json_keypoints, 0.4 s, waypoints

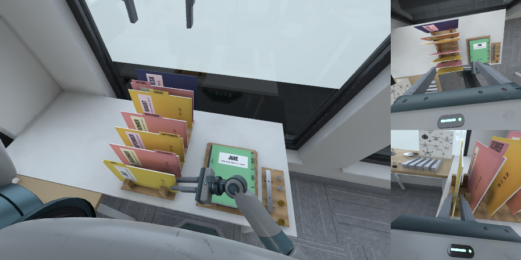R 319 143 118, -2 91 -42, 100 0 -5, 23. L 538 183 656, 0 0 -100, 0 -100 0, 128. Base. Head 12 54. Camera 126 16 819, 57 12 -82, 20 -98 0
{"right": {"points": [321.7, 34.2, 168.3, 297.2, 142.9, 118.8, 340.3, 143.0, 116.6]}, "left": {"points": [538.6, 183.0, 776.4, 538.5, 109.0, 656.4, 538.3, 257.0, 656.4]}, "base": [0.0, 0.0, 0.000], "head": [0.202, 0.951]}

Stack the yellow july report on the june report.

{"right": {"points": [321.6, 47.8, 162.7, 309.1, 156.5, 112.4, 329.2, 156.5, 111.6]}, "left": {"points": [538.3, 182.9, 776.4, 538.3, 109.0, 656.4, 538.1, 257.0, 656.5]}, "base": [0.2, -0.1, 0.000]}
